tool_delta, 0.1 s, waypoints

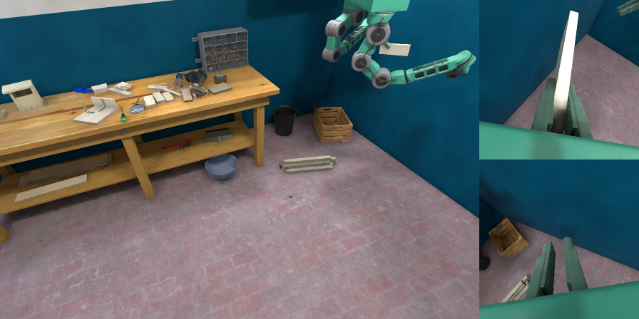R 1259 650 1509, 42 64 64, 84 -1 -54, 15. L 1090 599 1958, 60 57 -56, -68 0 -73, 14. Base. Camera 1604, -3 64 77, 100 5 0

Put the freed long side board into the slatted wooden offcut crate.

R498499499499500501500 L499501500501500499486 B536522500
